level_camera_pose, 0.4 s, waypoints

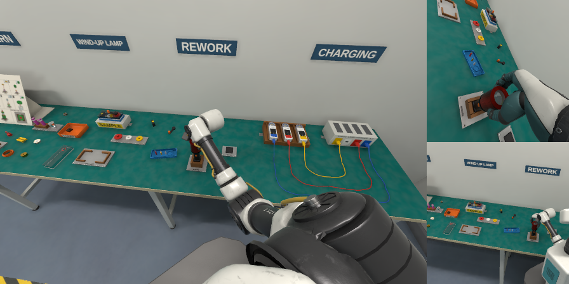R -83 599 539, 0 100 0, -64 0 77, 43, tips 15 17 124, 24 75 125, 6 75 125, -10 43 56, -22 42 51. Base. Head -34 47. Camera 758, 0 74 67, 100 0 0
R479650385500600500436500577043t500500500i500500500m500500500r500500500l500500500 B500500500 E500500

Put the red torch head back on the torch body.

R479650385500600500466500594029t501522495i499489498m500489497
